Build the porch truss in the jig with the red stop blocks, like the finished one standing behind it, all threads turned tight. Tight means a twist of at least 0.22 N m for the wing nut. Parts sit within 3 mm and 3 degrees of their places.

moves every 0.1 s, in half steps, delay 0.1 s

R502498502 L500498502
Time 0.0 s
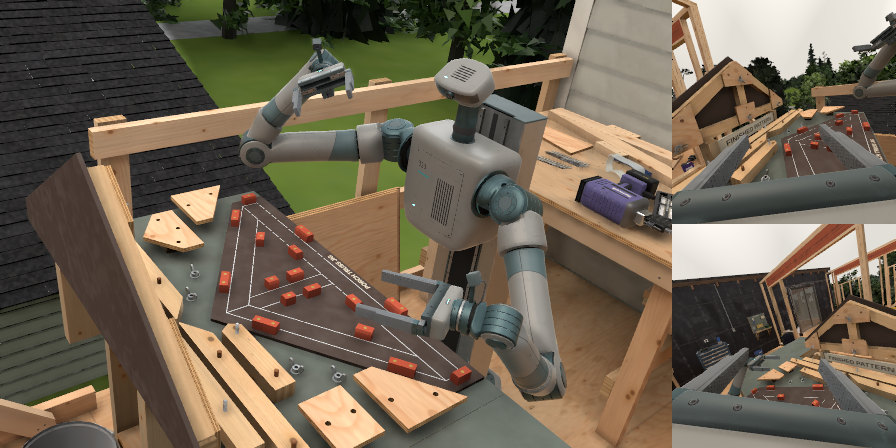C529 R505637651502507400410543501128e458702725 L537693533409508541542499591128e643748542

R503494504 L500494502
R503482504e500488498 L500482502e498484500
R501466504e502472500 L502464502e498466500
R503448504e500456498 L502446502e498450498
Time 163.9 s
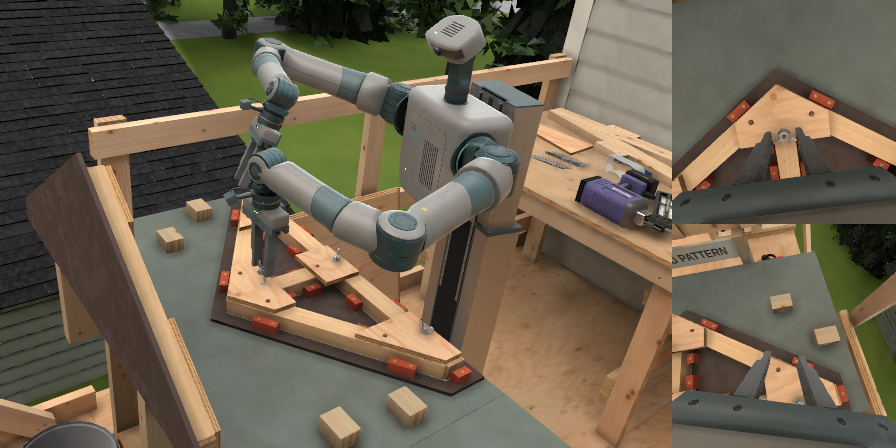C529 R453703664464591478468510594048e463642762 L478719583500600499439500580043e549663536

hold
L502498502
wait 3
L500498502
hold
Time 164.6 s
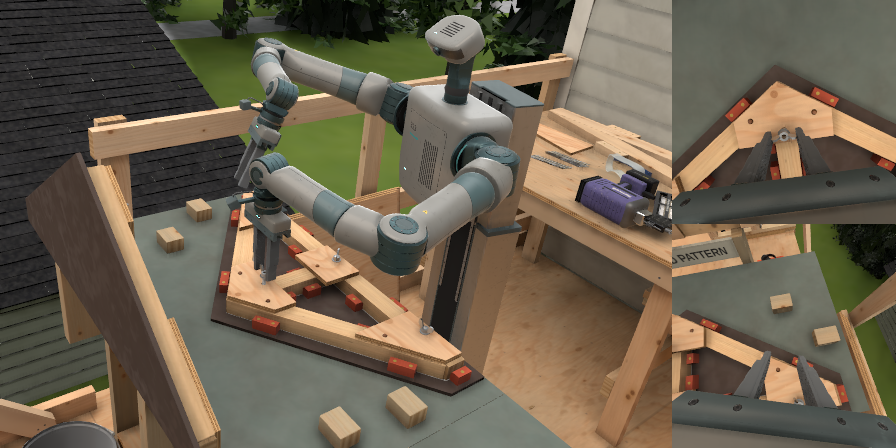C529 R453703664464591478468510594048e463642762 L479721583500600500440500580043e549664536

L500498502
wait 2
L502500500
L502502500
L502506500
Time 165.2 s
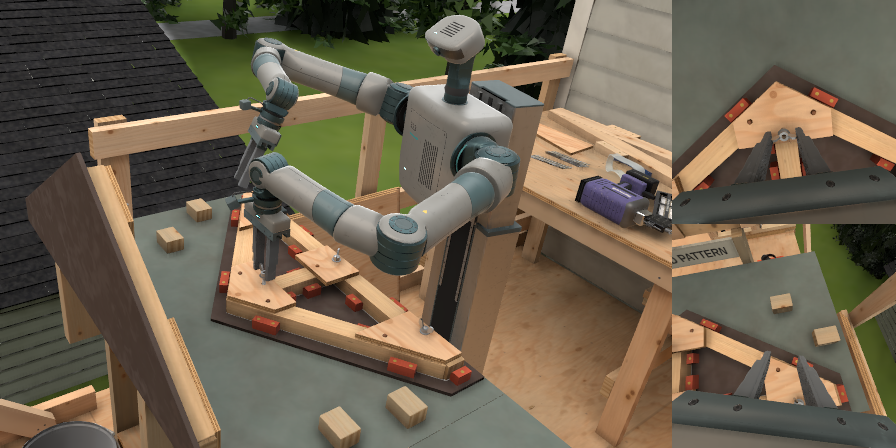C529 R453703664464591478468510594048e463642762 L479721583500600500440500580043e549664536

L502508500
L502512500
L502514500
L502514502
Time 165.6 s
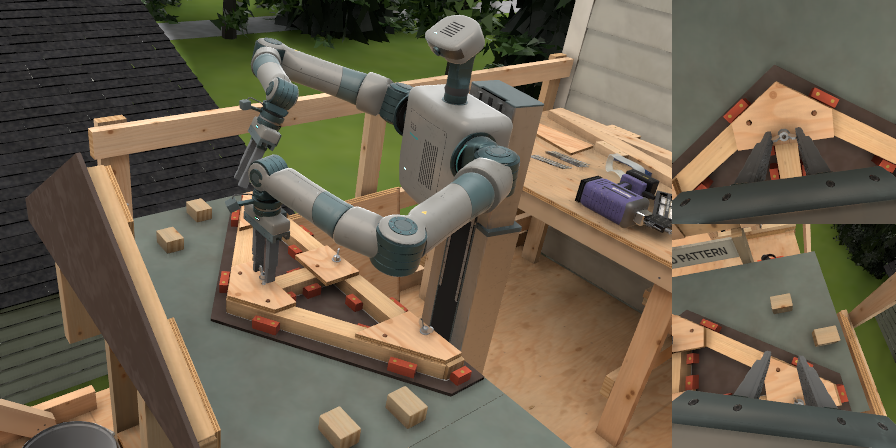C529 R453703664464591478468510594048e463642762 L479723583500600500440500580043e549666536

L502512502500502502500
L502508502500516502500
L502502500500536500500
L502500500500568500500
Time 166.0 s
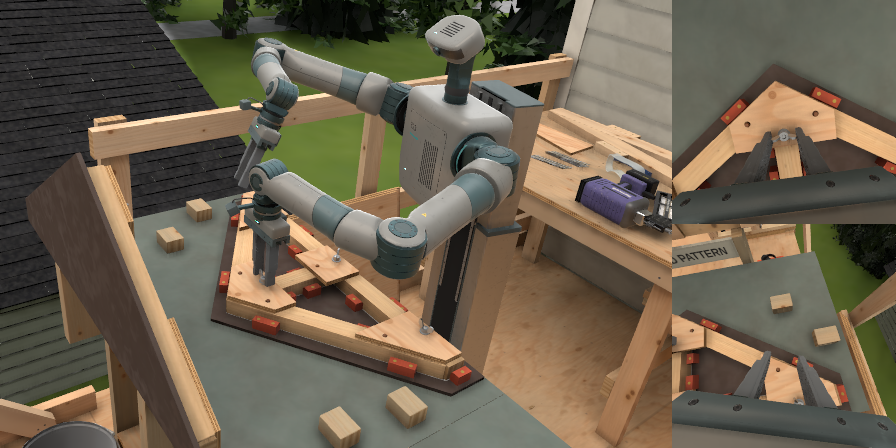C529 R453703664464591478468510594048e463642762 L479725583499600500444500583043e550667536

L502500500500598500500
L502500500500620500500
L502500500500626500500
L502500500500620500500
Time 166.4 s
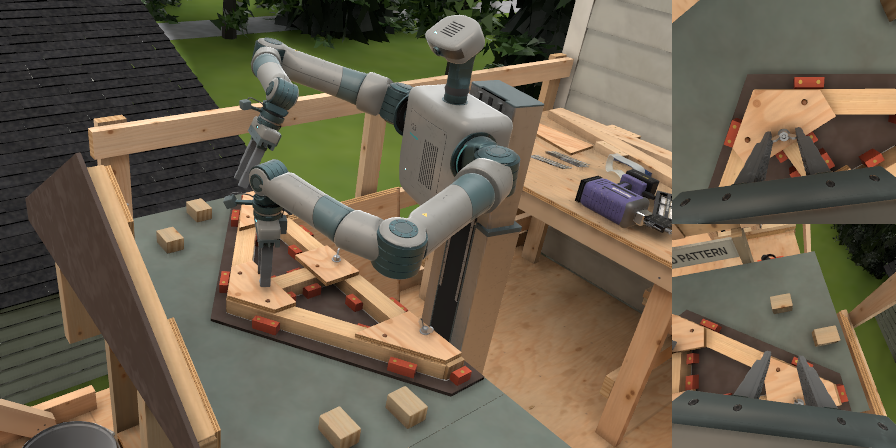C529 R453703664464591478468510594048e463642762 L479725583500600501499499600043e550666536

L502500500498604500500
L502500500498570500500
hold
hold
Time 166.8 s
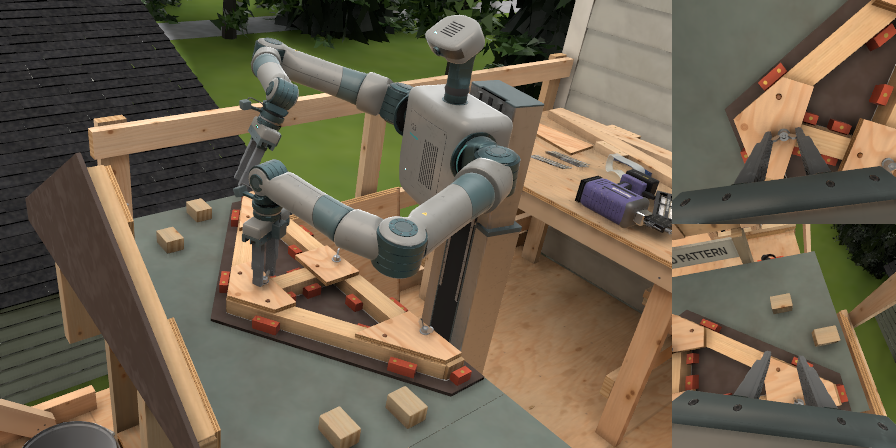C529 R453703664464591478468510594048e463642762 L479725583500600500553500585043e550666536

hold
hold
L502498500500500500511
hold
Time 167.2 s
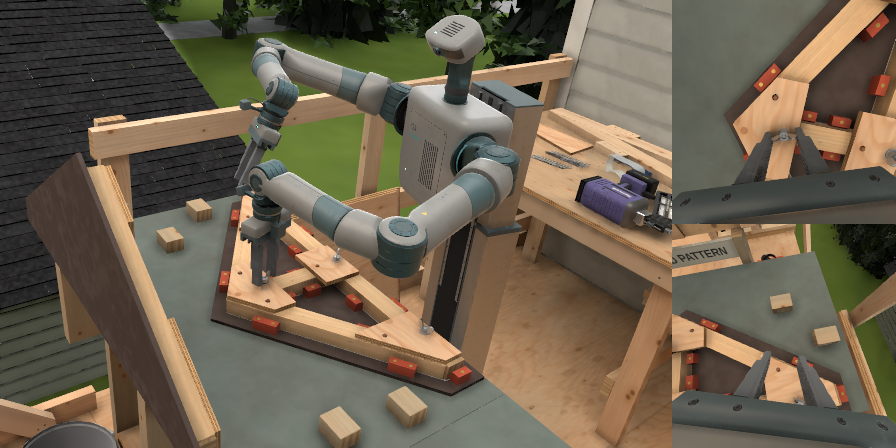C529 R453703664464591478468510594048e463642762 L479725583500600500555500584043e550666536

hold
L499494504
L482492519
L469492537
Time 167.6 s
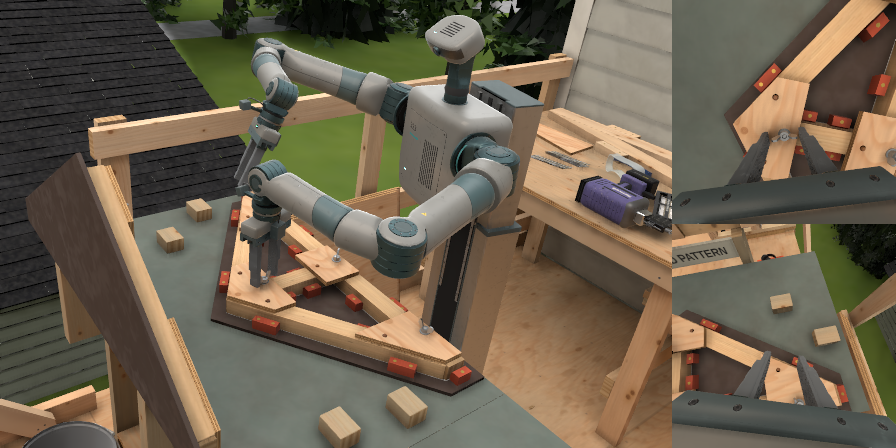C529 R453703664464591478468510594048e463642762 L479725583500600501555499584054e549666536

L478494558
L501496568
L530498558498494502500e489500510
L550498540500490502500e505498495
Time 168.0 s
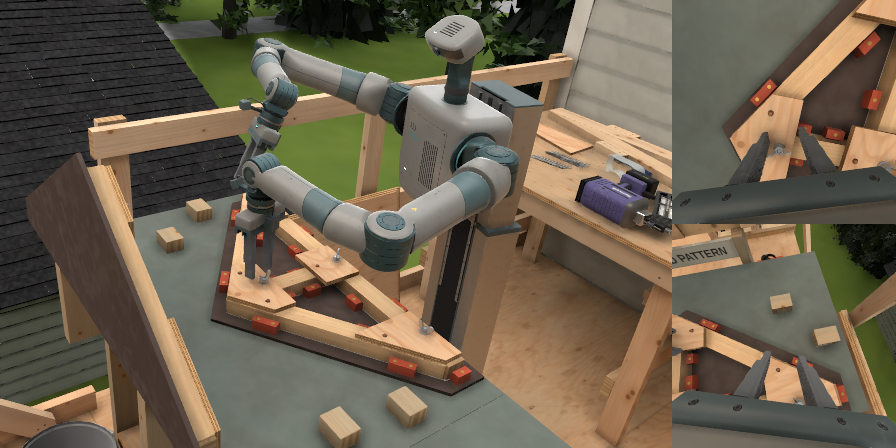C529 R453703664464591478468510594048e463642762 L476725593500600500555500584054e543665541

L557498516500486500500
L554498499502486500500
L546498483500486500500
L541500472500486500500
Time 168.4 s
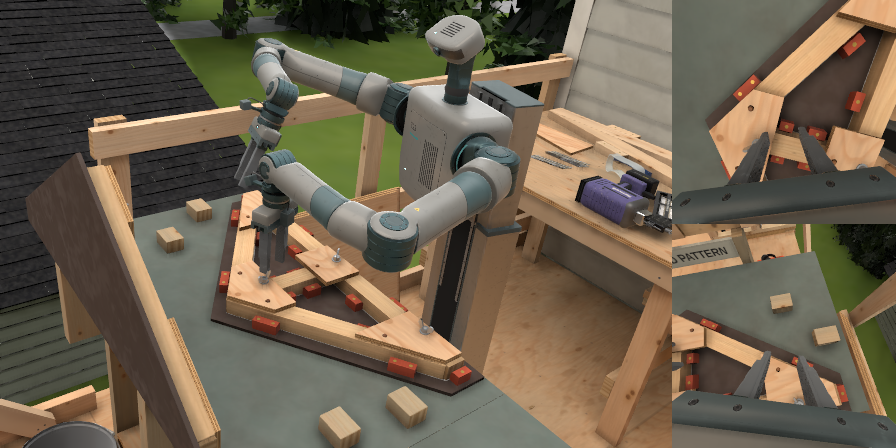C529 R453703664464591478468510594048e463642762 L484725596499600500549500587054e546665538

L533500459500486498500
L519498451500486498500
L491498451500484500500
L466500460500484500500
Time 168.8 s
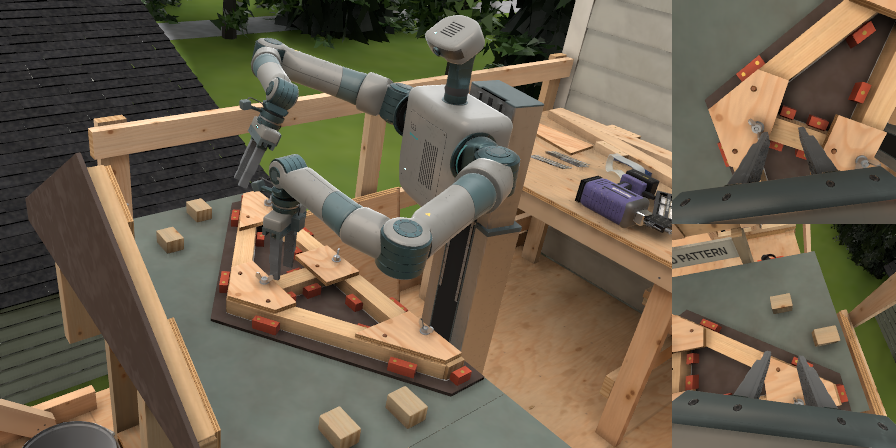C529 R453703664464591478468510594048e463642762 L489725589500600500540500591053e553665533

L450500475500484500500
L444500492500486500500
L445498510498486500500
L449498523498486502500
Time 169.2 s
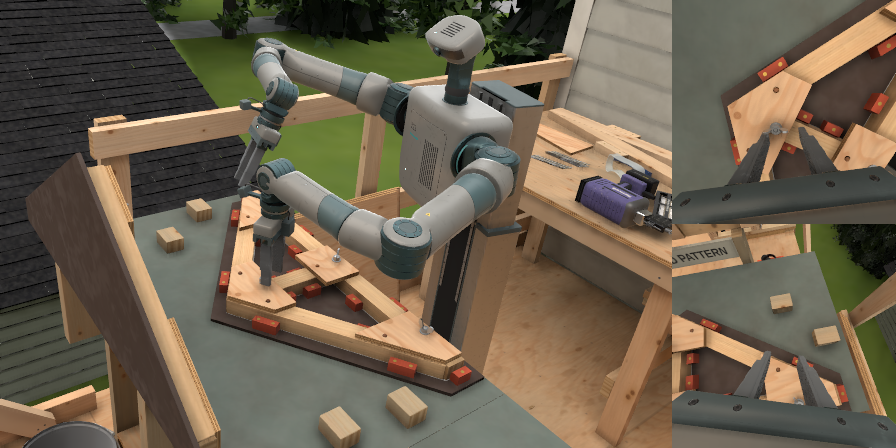C529 R453703664464591478468510594048e463642762 L481725585501600501532499595054e549665536

L459498540498486502500
L473498550500486502500
L497498553500486502500
L521498548500486502500
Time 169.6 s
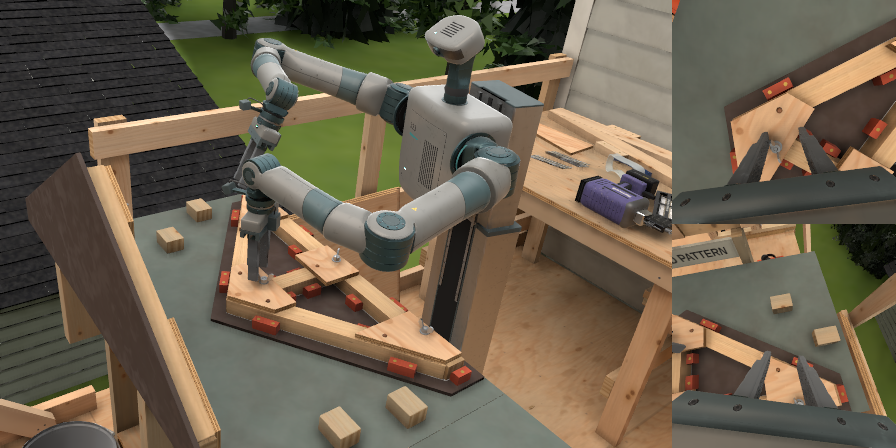C529 R453703664464591478468510594048e463642762 L474725591500600500523500597054e542665542

L539498535500486500500
L549498519502486500500
L551498503502486500500
L551498489500486500500
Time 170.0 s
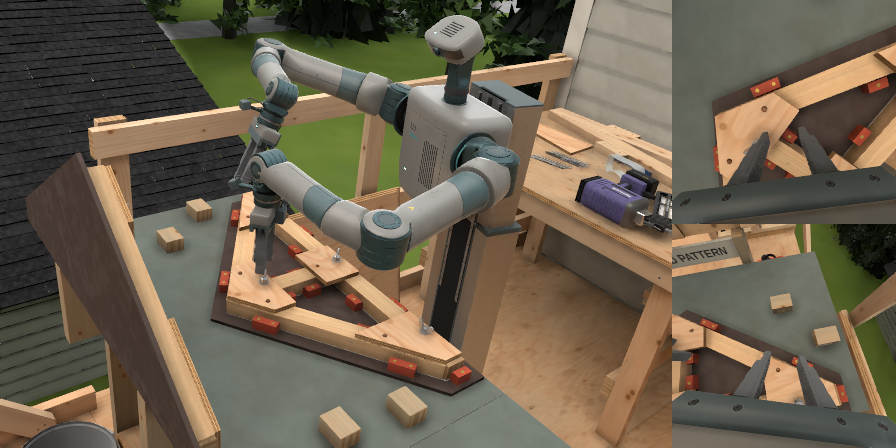C529 R453703664464591478468510594048e463642762 L479725597500600500516500599054e543666541

L545500472500486500500
L534500457500486500500
L509500448500486498500
L485500450500486498500
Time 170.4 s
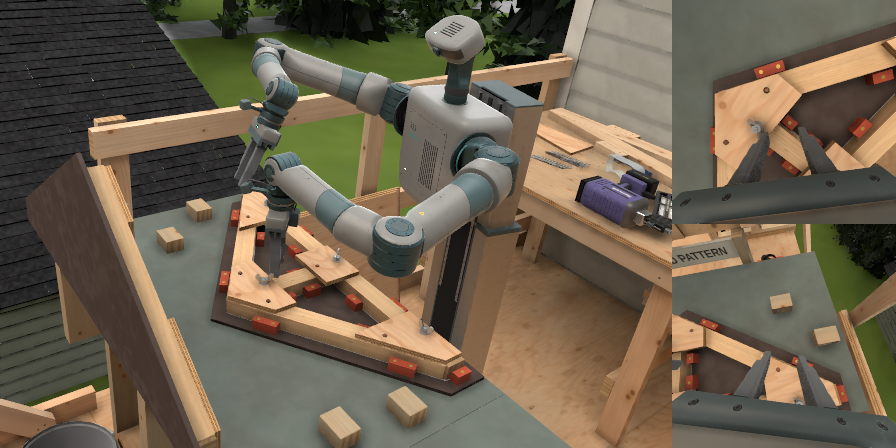C529 R453703664464591478468510594048e463642762 L486725592499600500507500600053e550667535

L464500459500484498500
R502498500 L452498472500484500500
L446498489500486500500
L444498504498486502500
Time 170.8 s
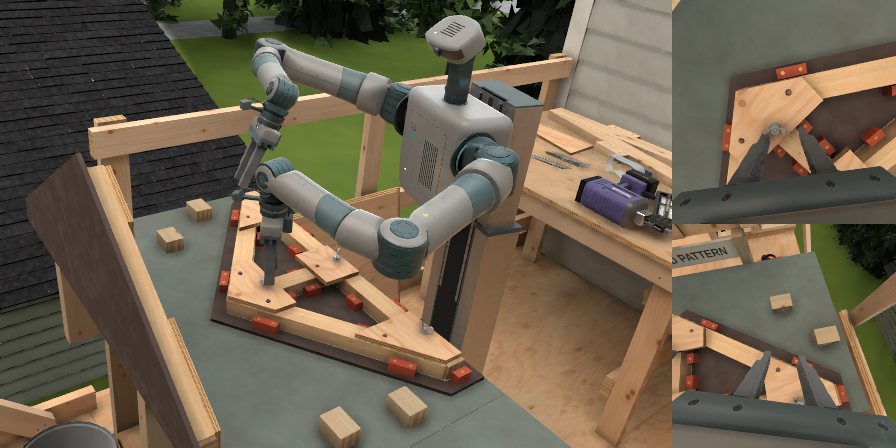C529 R453703664464591478468510594048e463642762 L480725585500600500497500600054e548666537

L446498522498486502500
L457498536498486502500
L481498549
L507498553
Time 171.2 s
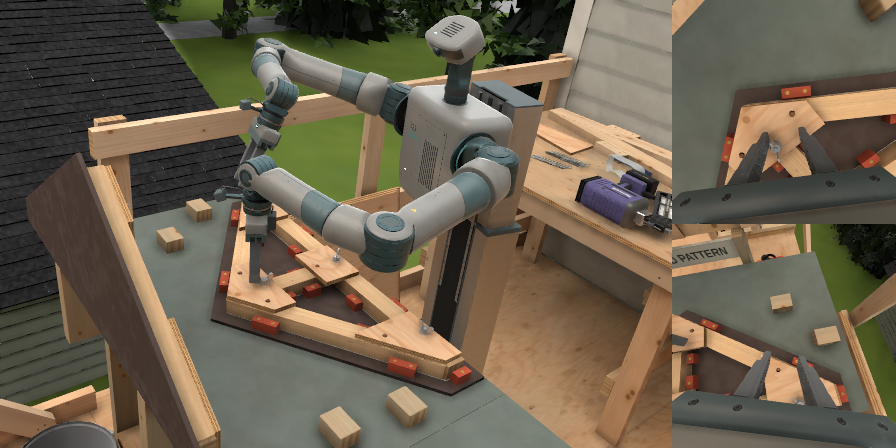C529 R453703664464591478468510594048e463642762 L471725589500600500489500599054e541666543

L533498548
L547498534
L555498517e522502481
L555500504e527500476
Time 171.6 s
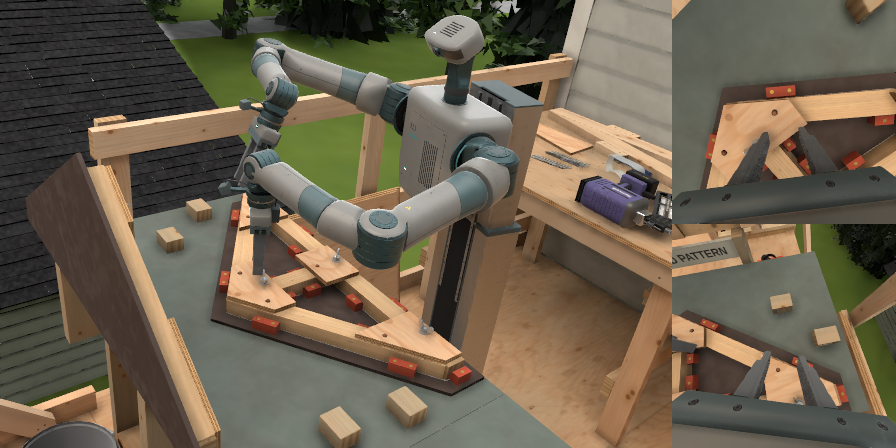C529 R453703664464591478468510594048e463642762 L476725596499600499488501599054e542667542

L542500498
hold
hold
hold
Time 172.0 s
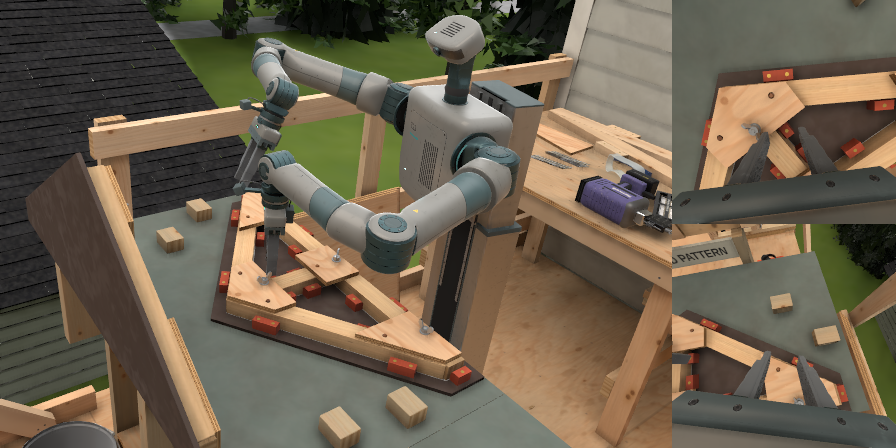C529 R453703664464591478468510594048e463642762 L482725596499600500488500599054e545666539

hold
L518498483
L528498466502500498500
L519498449
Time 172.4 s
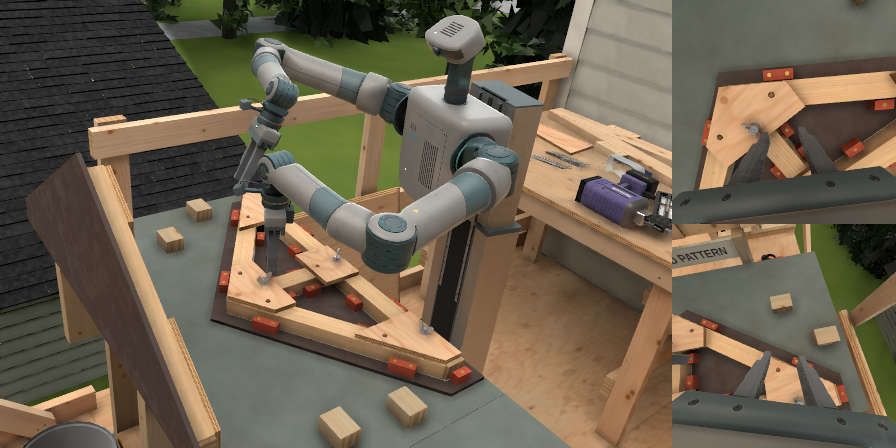C529 R453703664464591478468510594048e463642762 L483725595499600500488500599054e547666538

L498498444
L473498451
L457500466
L447500483
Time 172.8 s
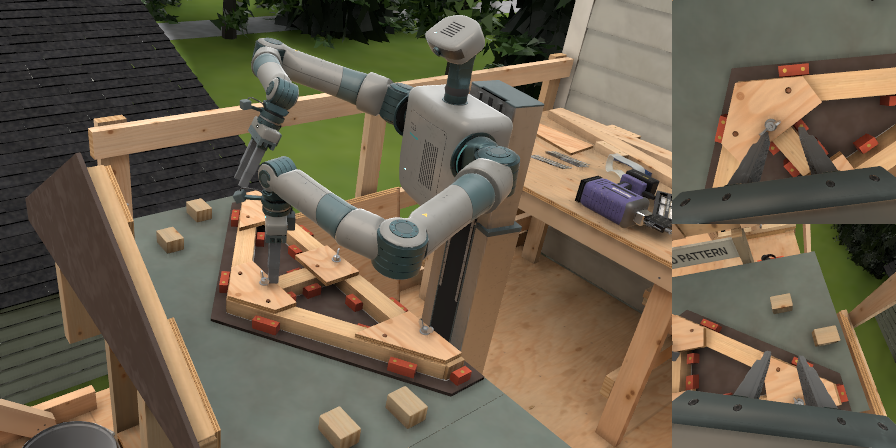C529 R453703664463591478468510594048e463642762 L482725587501600501488499599053e549666536

L445500500498500502500
L450498519
L459498538
L483496551
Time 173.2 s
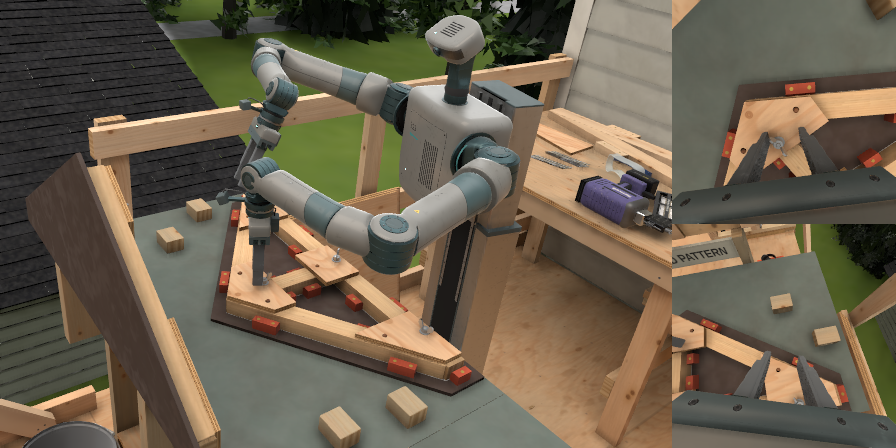C529 R453703664464591478468510594048e463642762 L474726586501600500488500599054e545666540

L508498555
L531498548
L547498534
L557498516
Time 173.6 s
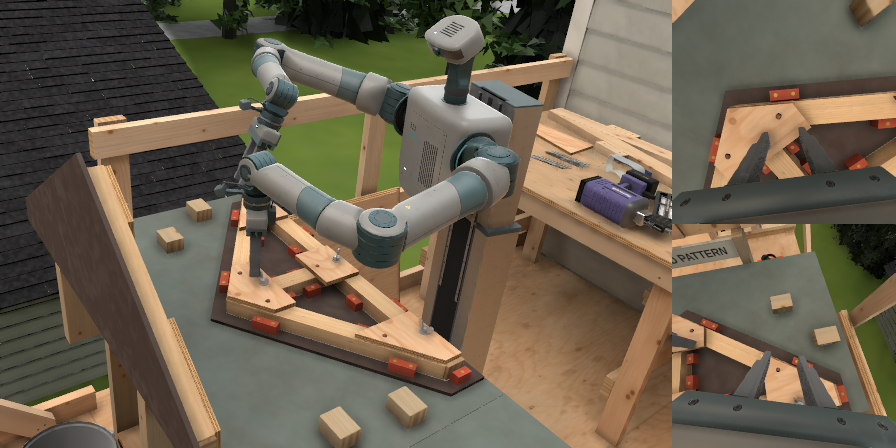C529 R453703664464591478468510594048e463642762 L474726595500600500488500599054e541666543

L559498502
L556500482
L545500463
L523500448
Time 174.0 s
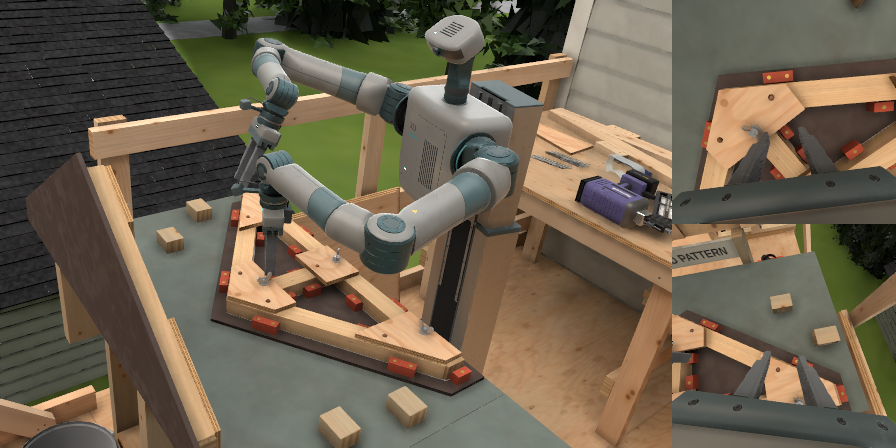C529 R453703664464591478468510594048e463642762 L483726595499600500488500599054e547667538

L496500444
L473498453
L459498465
L449498483
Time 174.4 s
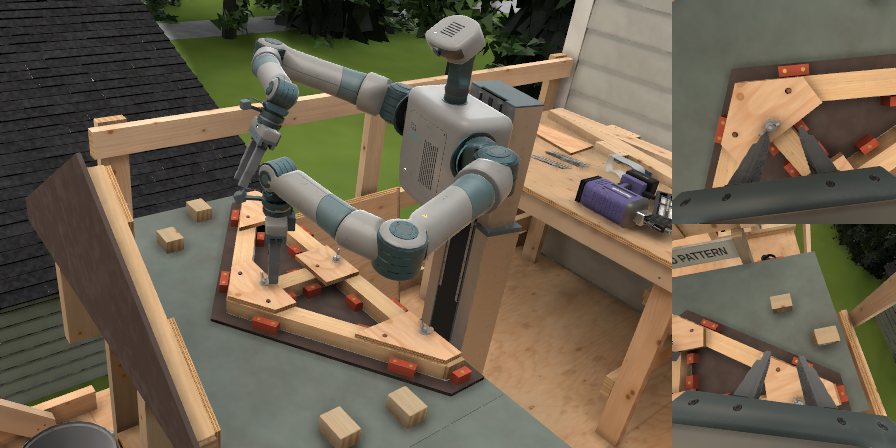C529 R453703664464591478468510594048e463642762 L482726587500600501488499599053e549667536

L449498495
L473498494
L504498487500500500472
L526498484
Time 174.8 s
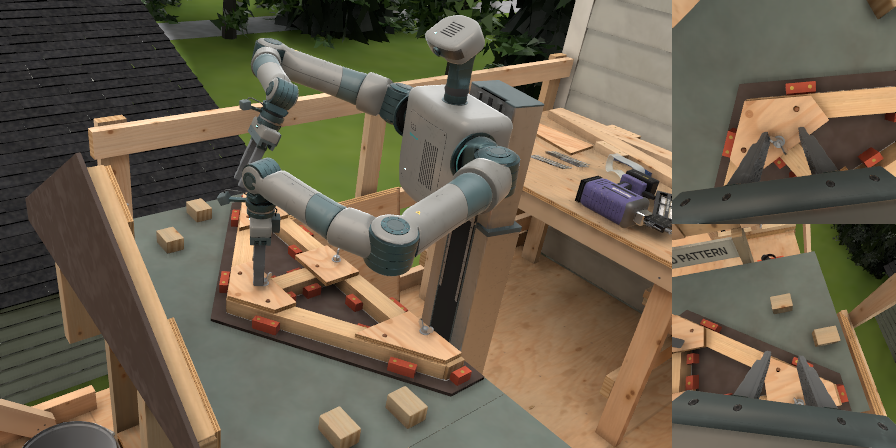C529 R453703664464591478468510594048e463642762 L475726585500600500488500599051e547667538

L531498492500504500500
L522498495498526502500
L510498499500554500500
L504500499500584500500
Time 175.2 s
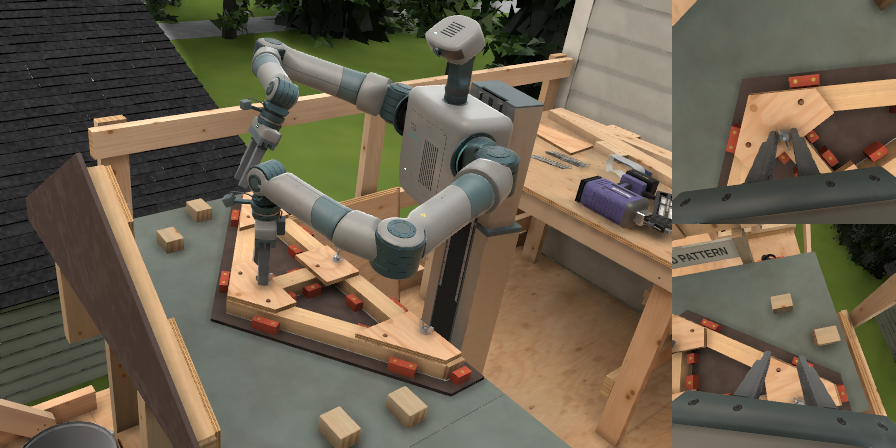C529 R453703664463591478468510594048e463642762 L479726583500600500496500600026e550667536

L502498502500600500500
L502498502500610500500e496492503
L502498502500612500500
L502498500500614500500
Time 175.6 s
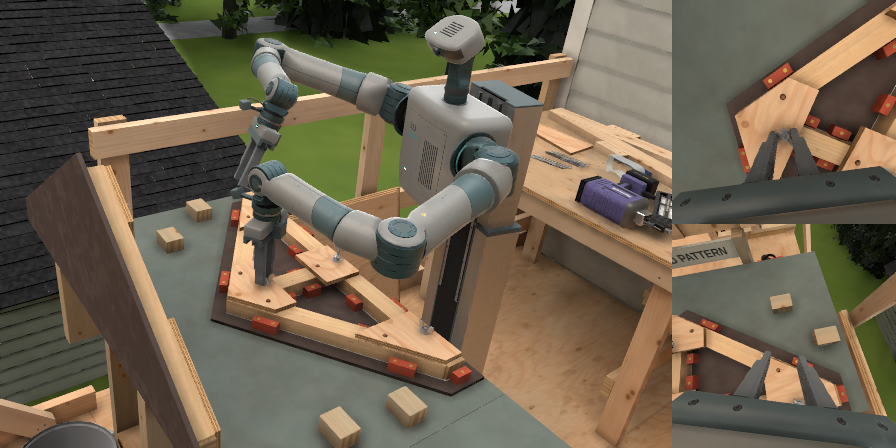C529 R453703664464591478468510594048e463642762 L479726583500600500546500589026e549666536

L502498500500614500500
L502498500500614500500
L502498498500614500500
L502498498500614500500
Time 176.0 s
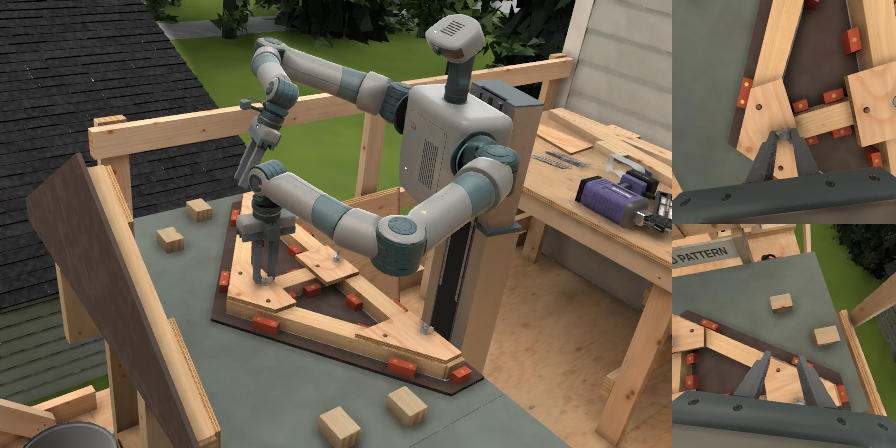C529 R453703664464591478468510594048e463641762 L479726583500600500595500532026e549665536

L502498498500608500500
L502498498500584500500
L501498496500556502500
L501498496498530502500
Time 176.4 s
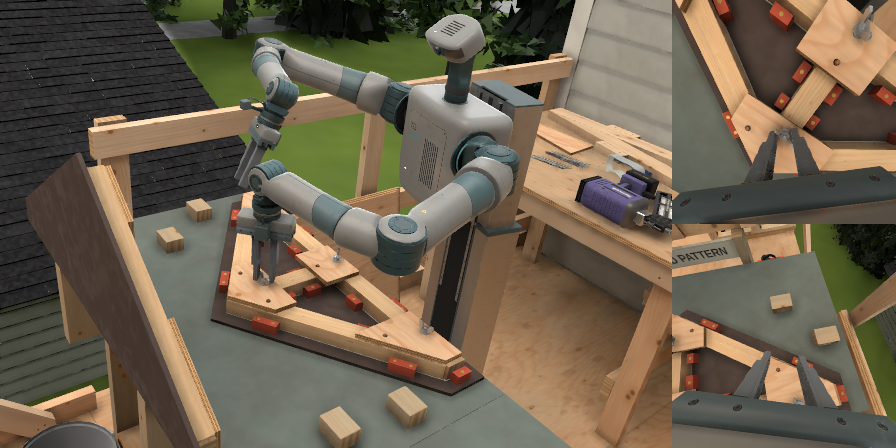C529 R453703664464591478468510594048e463641762 L479726583501600500596500474027e549665536

hold
hold
hold
L502498500500500500500
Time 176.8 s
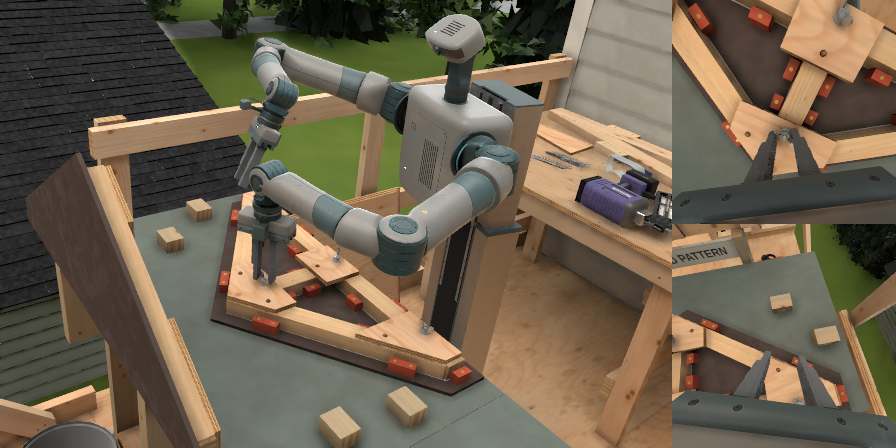C529 R453703664464591478468510594048e463641762 L479726583500600500594500466028e550665536

hold
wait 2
L502498500500500500500
hold
hold
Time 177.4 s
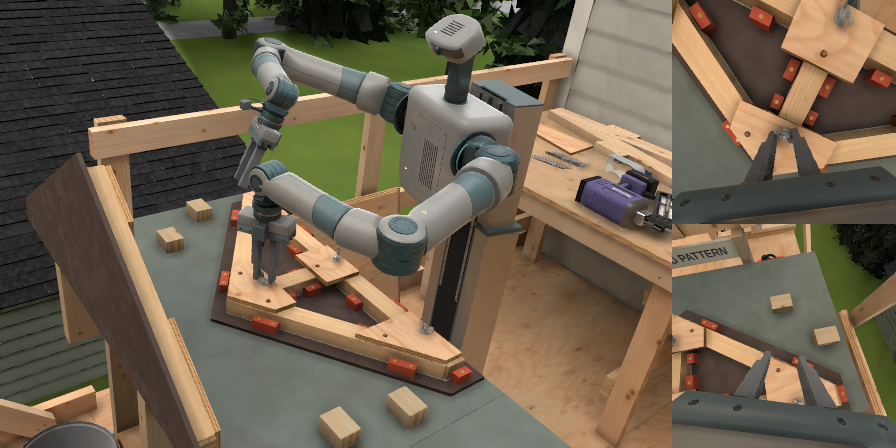C529 R453703664464591478468510594048e463641762 L479726583500600500594500467027e550665536

hold
L502498500500502500521
hold
hold
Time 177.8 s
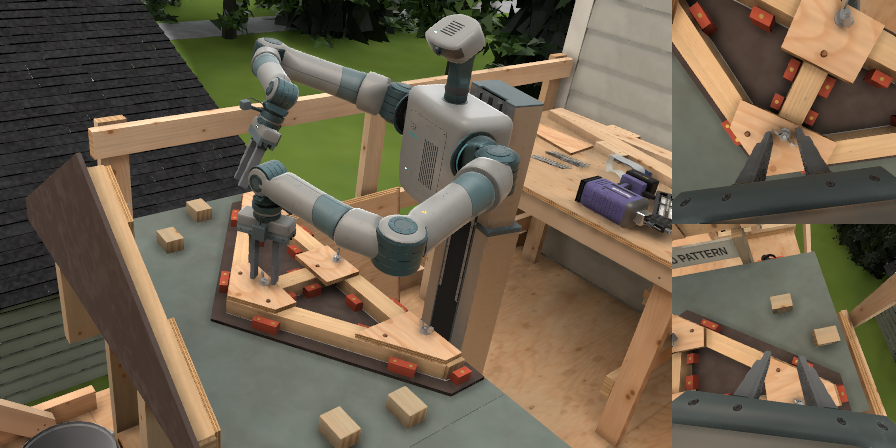C529 R453703664464591478468510594048e463641762 L479726583500600501594500466048e550665536

hold
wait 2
L502474500498502502500
L504446499
L512418502497500508500
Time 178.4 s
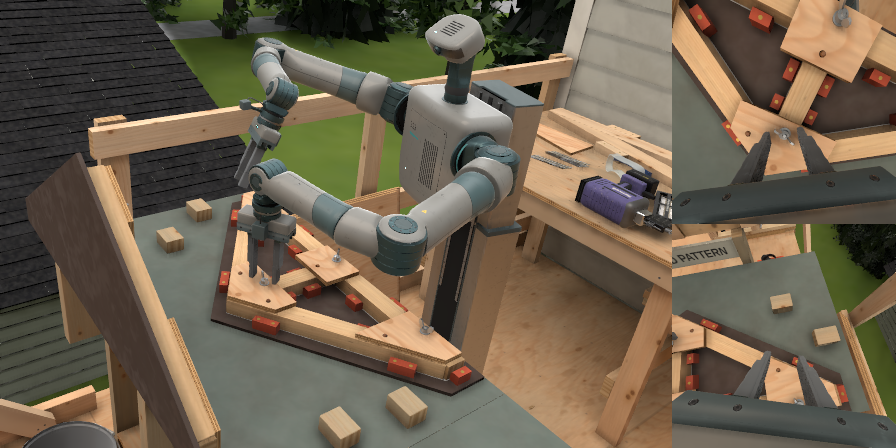C529 R453703664464591478468510594048e463641762 L479722583500600500594500465048e550663535

L527408506496496517500
L546408514494492531500
L563418517491488540500
L569430519492486544500
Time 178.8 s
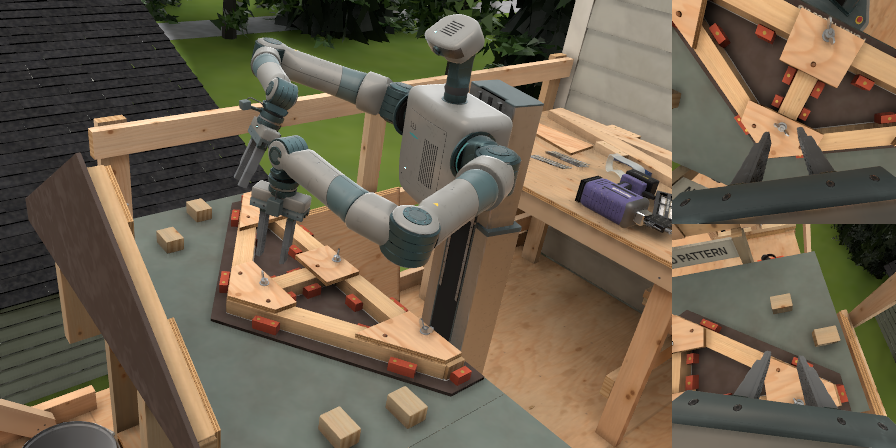C529 R453703664464591478468510594048e463641762 L485707585484599496594514469048e557656530

L567442519492486544500
L557452516493490537500
L544464514494492527500
L527476508496494517500
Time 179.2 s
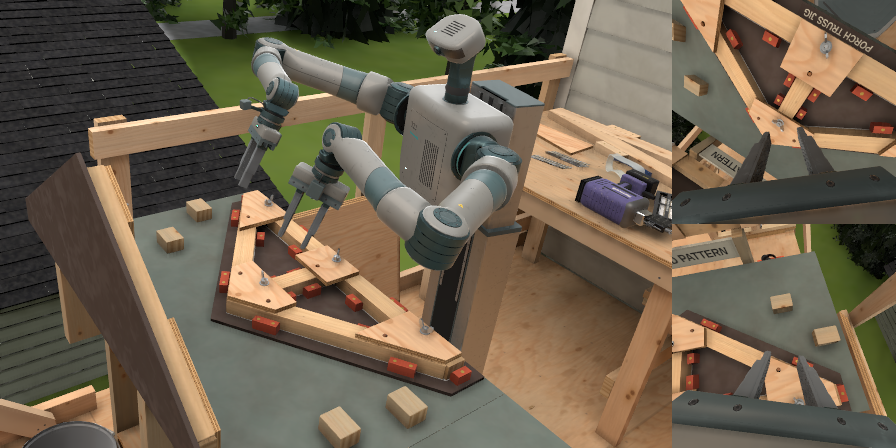C529 R453703664464591478468510594048e463641762 L496698588462592489590535474048e567653525

hold
hold
hold
hold
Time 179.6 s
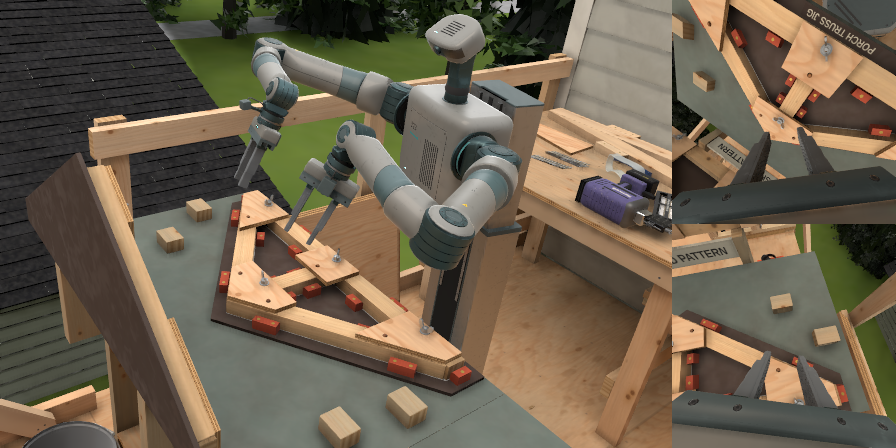C529 R453703664464591478468510594048e463641762 L497697588459590488589537475048e567652525

hold
hold
hold
hold
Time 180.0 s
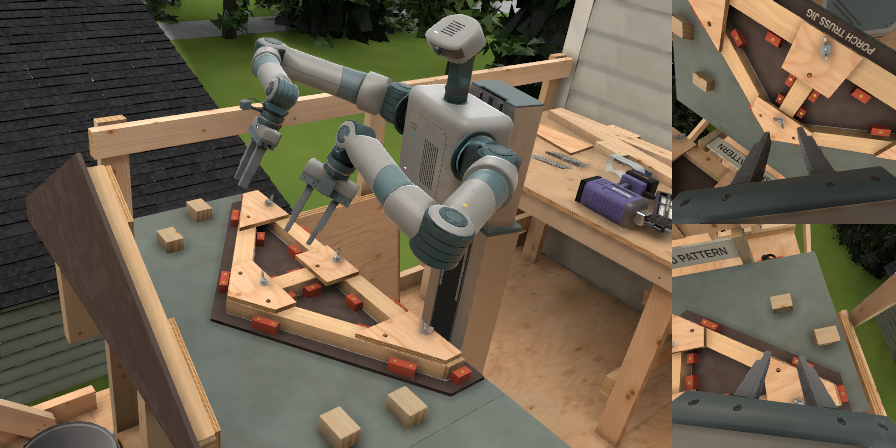C529 R453703664464591478468510594048e463641762 L497697588459590488589537475048e567652525

hold
hold
hold
hold
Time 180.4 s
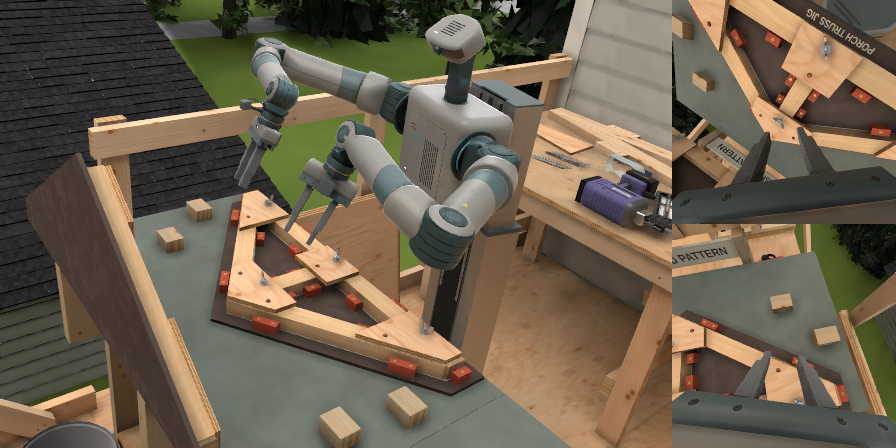C529 R453703664464591478468510594048e463641762 L497697588459590488589537475048e567652525

done
